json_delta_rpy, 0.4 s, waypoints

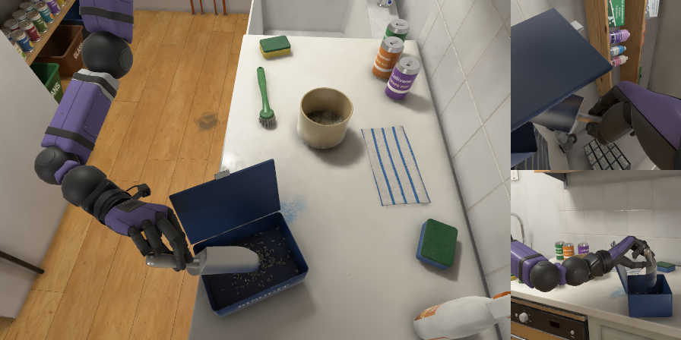R 615 195 201, 67 61 -43, -9 64 77, 10, tips 15 34 122, 23 58 122, 6 58 123, -8 29 64, -17 31 57. Base. Camera 748 345 710, -53 -8 -85, -10 99 -3

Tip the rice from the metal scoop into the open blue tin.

{"arm": {"position": {"x": 5.9, "y": -11.3, "z": 31.4}, "rotation": {"roll": -0.8, "pitch": 10.6, "yaw": -8.5}, "grip": 0.00, "thumb": {"thumb_x": 3.9, "thumb_y": 20.8, "thumb_z": -8.2}, "index": {"index_x": -1.4, "index_y": -9.9, "index_z": -3.0}, "middle": {"middle_x": 0.0, "middle_y": -7.6, "middle_z": -3.4}, "ring": {"ring_x": 0.4, "ring_y": 0.1, "ring_z": -0.6}, "little": {"little_x": 1.6, "little_y": -0.9, "little_z": 2.3}}, "base": {"forward": -0.5, "left": 0.0, "turn_left": 0.0}}
